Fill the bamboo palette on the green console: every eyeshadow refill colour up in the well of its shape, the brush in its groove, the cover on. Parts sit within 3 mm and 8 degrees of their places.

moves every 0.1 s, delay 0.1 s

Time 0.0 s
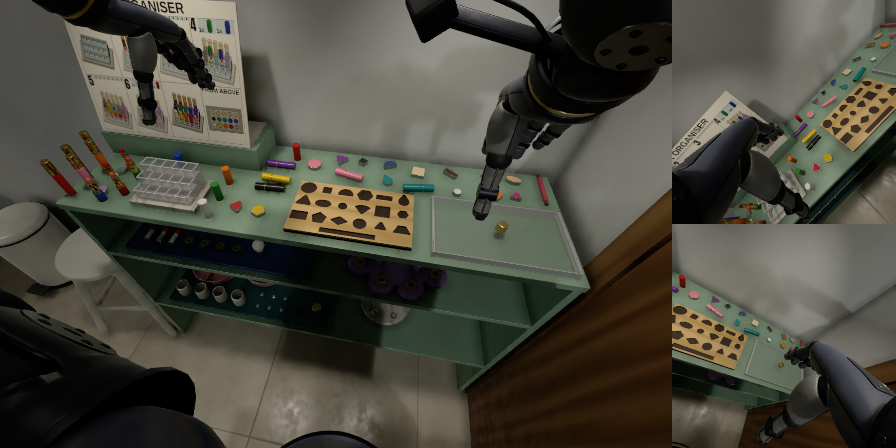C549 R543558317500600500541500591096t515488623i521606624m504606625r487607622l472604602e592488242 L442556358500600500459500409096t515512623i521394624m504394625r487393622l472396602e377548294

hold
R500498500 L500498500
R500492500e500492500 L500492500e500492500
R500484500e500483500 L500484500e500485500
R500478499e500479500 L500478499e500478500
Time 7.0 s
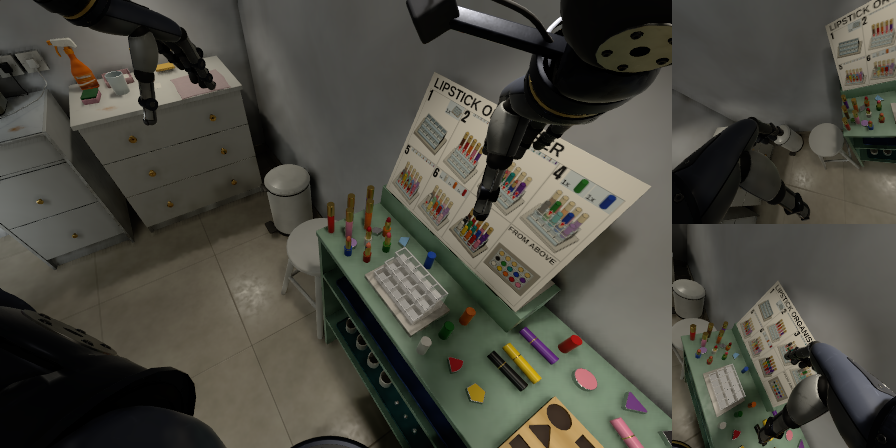C549 R543558317500600500541500591096t515488623i521606624m504606625r487607622l472604602e592488242 L442556358500600500459500409096t515512623i521394624m504394625r487393622l472396602e377548293

B500500429
B500500425
L501500500 B500500422
R500500499 B500500420
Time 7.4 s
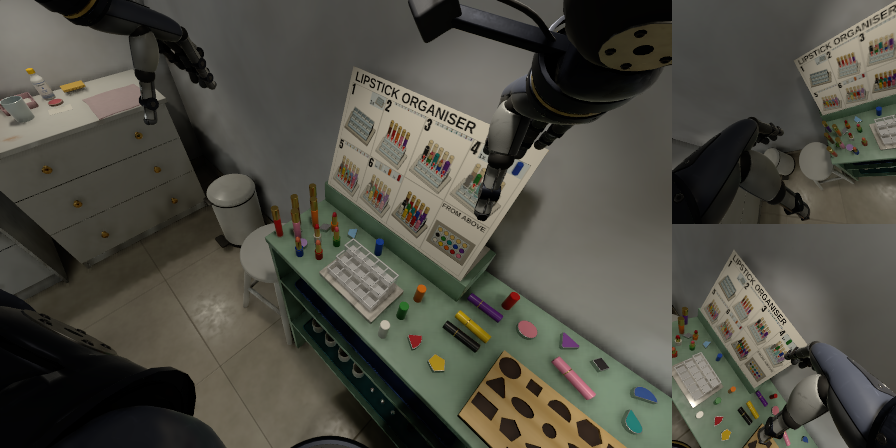C549 R543558317500600500541500591096t515488623i521606624m504606625r487607622l472604602e592488242 L442556358500600500459500409096t515512623i521394624m504394625r487393622l472396602e377548293

B500500420
B500500421
B500500423
B500500425
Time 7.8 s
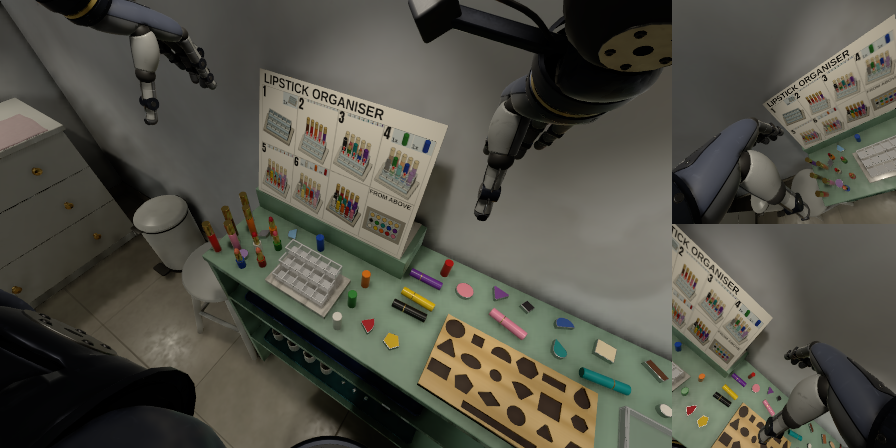C549 R543558317500600500541500591096t515488623i521606624m504606625r487607622l472604602e592488242 L442556358500600500459500409096t515512623i521394624m504394625r487393622l472396602e377547293

B500500429
B500500435
B500500441
L499500499 B500500448
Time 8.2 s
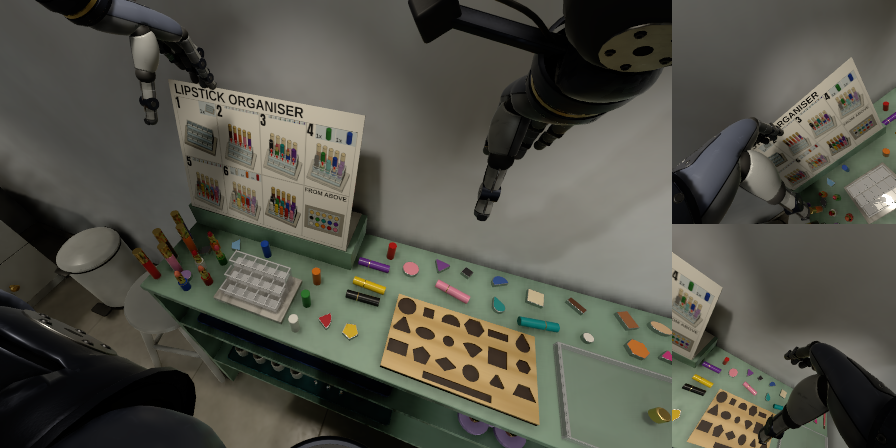C549 R543558317500600500541500591096t515488623i521606624m504606625r487607622l472604602e592488242 L442556358500600500459500409096t515512623i521394624m504394625r487393622l472396602e377547293

B500500455
R499500500 L499500500 B500500464
L499500500 B500500473
B500500482
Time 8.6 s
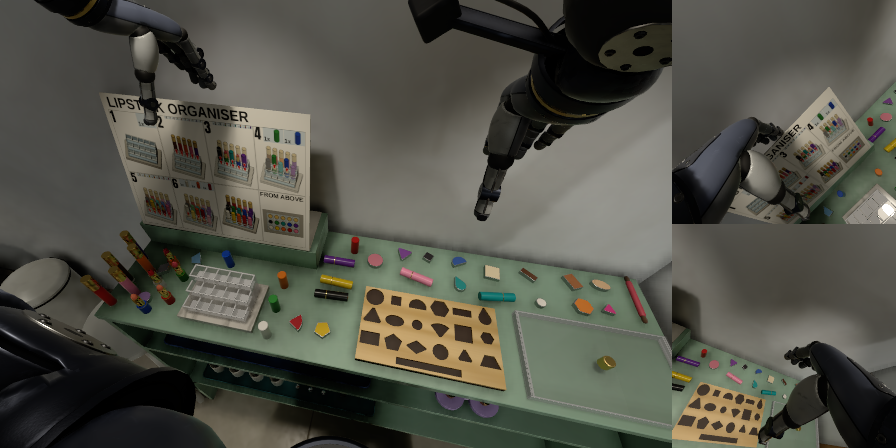C549 R543558317500600500541500591096t515488623i521606624m504606625r487607622l472604602e592488242 L442556358500600500459500409096t515512623i521394624m504394625r487393622l472396602e377548293

R498499500 L498500499 B500500491
hold
R499500500
hold
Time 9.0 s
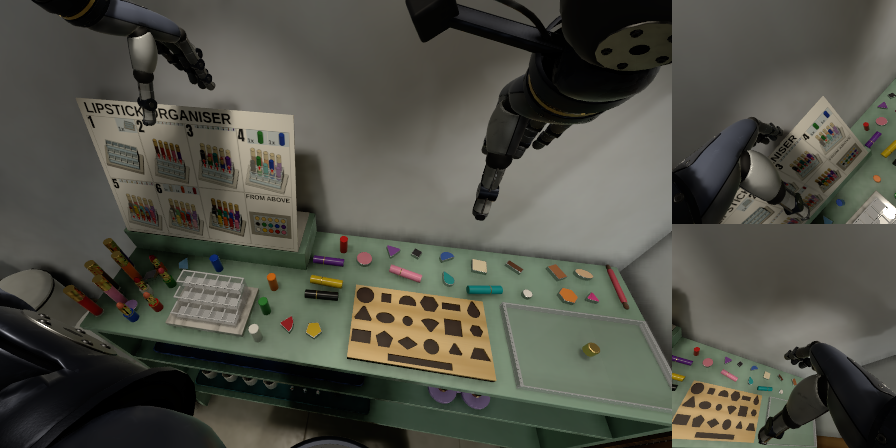C549 R543558317500600500541500591096t515488623i521606624m504606625r487607622l472604602e592488242 L442556358500600500459500409096t515512623i521394624m504394625r487393622l472396602e377549294

hold
hold
Lm500503500
Li498500500m500520498r500513502l500503502
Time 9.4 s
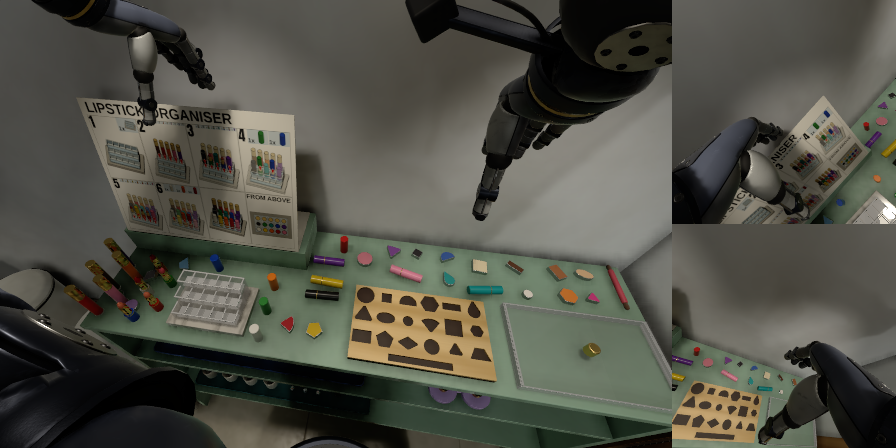C549 R543558317500600500541500591096t515488623i521606624m504606625r487607622l472604602e592488242 L442556358500600500459500409096t515512623i521394624m504394625r487393622l472396602e377549294

Li496500500m500547483r501546492l502524507
Li495500500m502556459r502561468l506556494
Lm502540454r502551450l507561465
Li498500500m502516467r501521456l504539454
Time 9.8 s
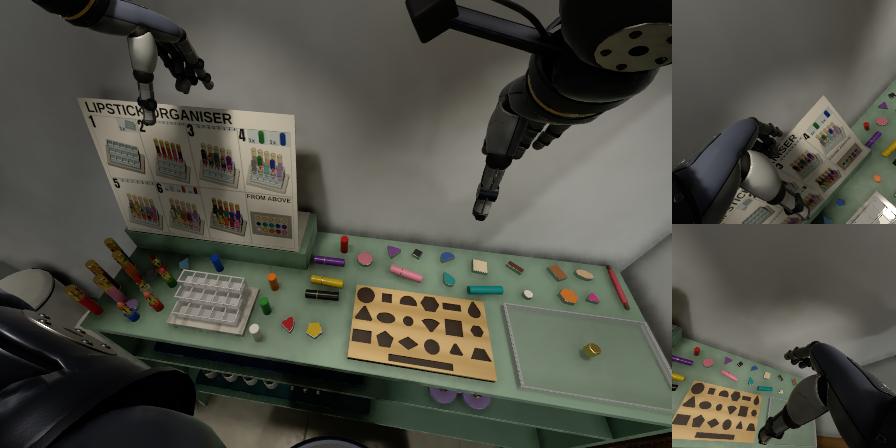C549 R543558317500600500541500591096t515488623i521606624m504606625r487607622l472604602e592488242 L442556358500600500459500409080t515512623i517394624m504440608r488438613l474423609e377549294

Lr501505475l502510464
Lm500501495l500500488
Lr501500496l501500498
Lm500500499r500500498l501500498
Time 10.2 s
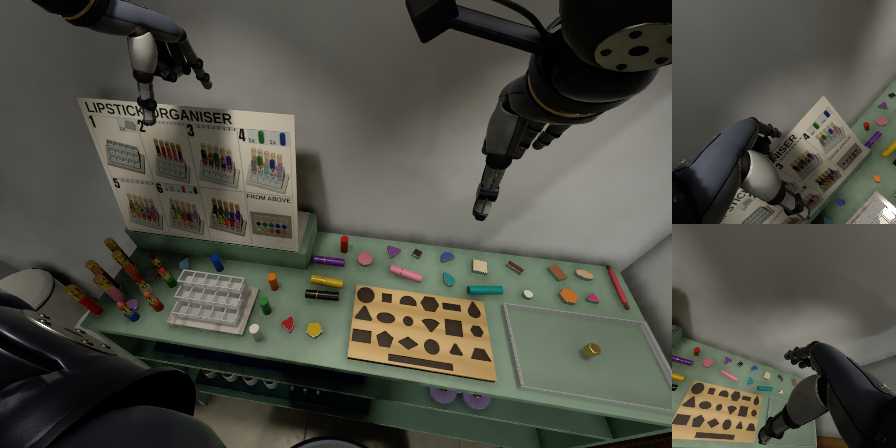C549 R543558317500600500541500591096t515488623i521606624m504606625r487607622l472604602e592488242 L442556358500600500459500409072t515512623i516395624m506456575r490460568l478461562e377549294

Ll501500498
Lr500500499
Ll500500499
hold
hold
Ll500499499
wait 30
Re500500500 Le501503502
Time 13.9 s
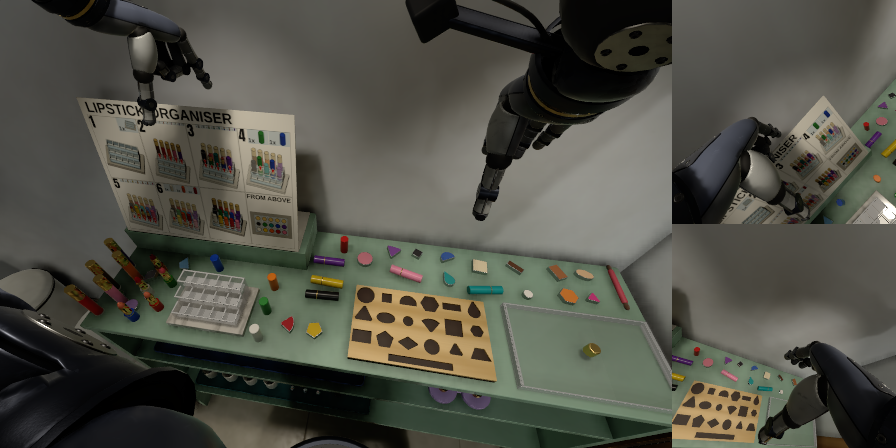C549 R543558317500600500541500591096t515488623i521606624m504606625r487607622l472604602e592488242 L442556358500600500459500409072t515512623i516395624m506456574r490460566l479461560e377549294

hold
hold
hold
hold
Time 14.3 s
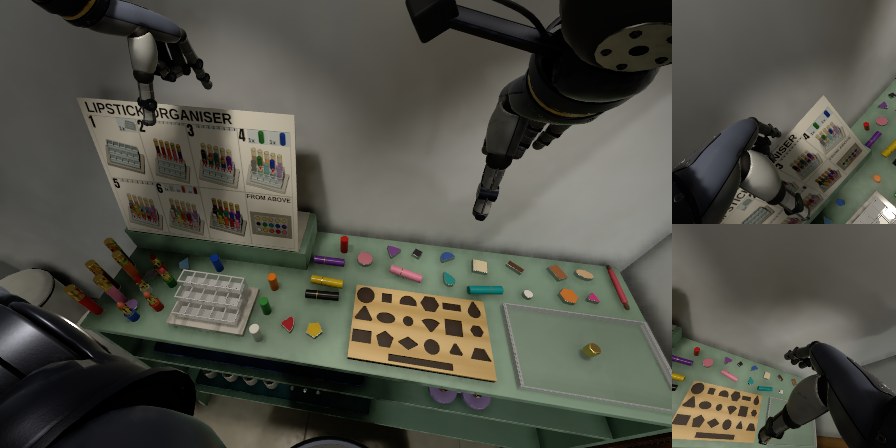C549 R543558317500600500541500591096t515488623i521606624m504606625r487607622l472604602e592488242 L442556358500600500459500409072t515512623i516395624m506456574r490460566l479461560e377549294

hold
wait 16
L501503498499502500500
L503507495499504500500
L506512491498507500500
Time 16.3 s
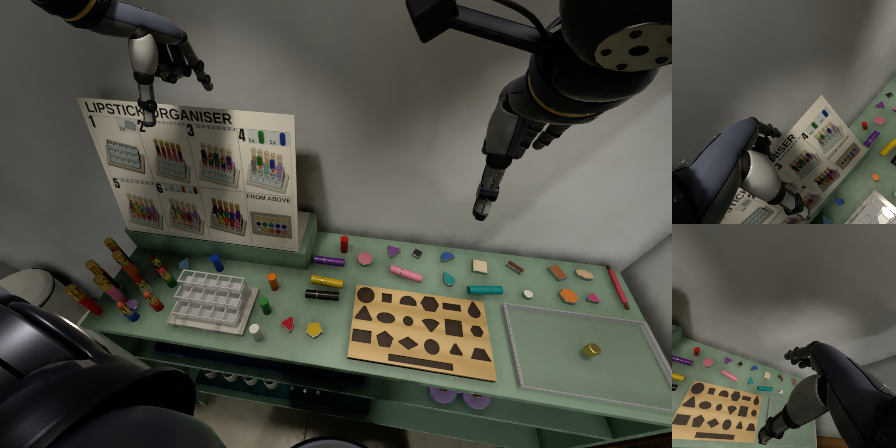C549 R543558317500600500541500591096t515488623i521606624m504606625r487607622l472604602e592488242 L442557357500600499457499410072t515512623i516395624m506456574r490460566l479461560e377550294

L509516487497510500500
Re500500500 L513519484497514500500e501518501
L519522481497518499500e503522504
L524522478497521498500e505523506
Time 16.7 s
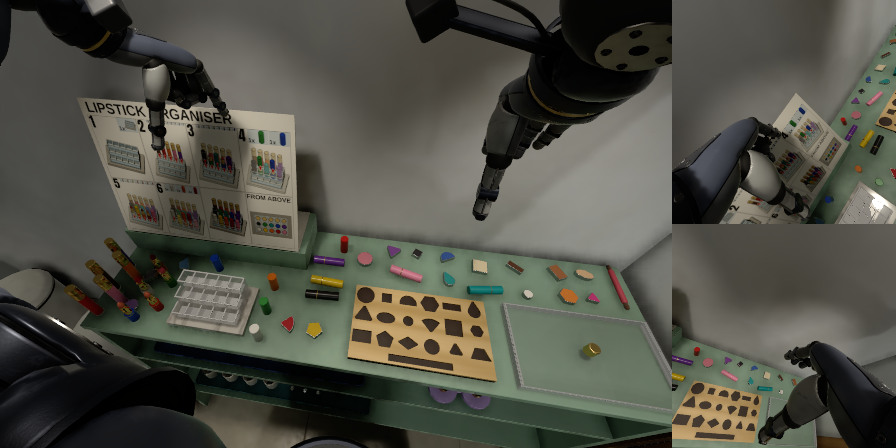C549 R543558317500600500541500591096t515488623i521606624m504606625r487607622l472604602e592488242 L447564351500600496442496419072t515512623i516395624m506456574r490460566l479461560e377555294

L529523474497523498500e507523508
L533520471498526498500e510524512
L536517468499528498500e512524515
L537515466500530497500e517522518
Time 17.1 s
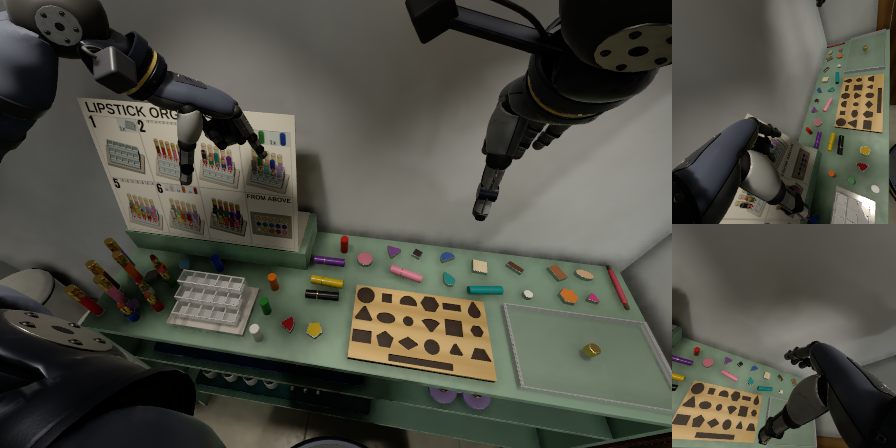C549 R543558317500600500541500591096t515488623i521606624m504606625r487607622l472604602e592488242 L460574339500600492416496446072t515512623i516395624m506456574r490460566l479461560e380566298

L536512465501530497500e518519519
L534509464502529498500e518514520
L530507465503527498500e518510519
L525505468503525498500e517507517
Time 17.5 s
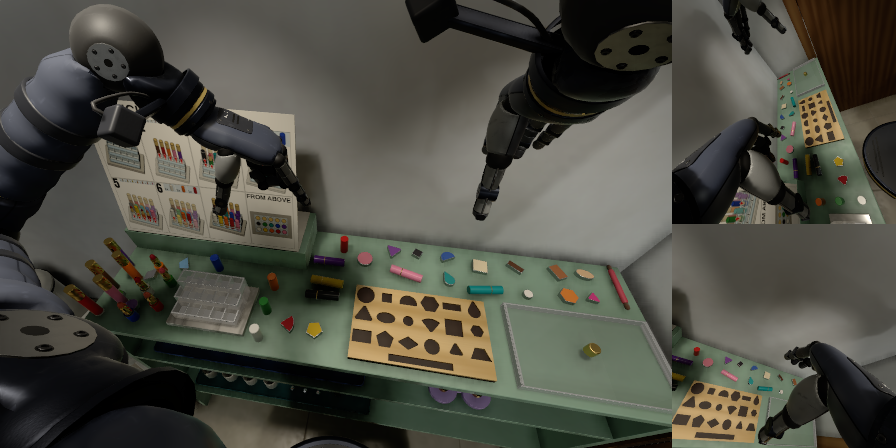C549 R543558317500600500541500591096t515488623i521606624m504606625r487607622l472604602e592488242 L476579323499600495401499488072t515512623i516395624m506456574r490460566l479461560e387573306

L519504472502522499500e515504515
L514503477502518499500e512502512
L509502484501513499500e509501508
L505501490501507500500e505501505
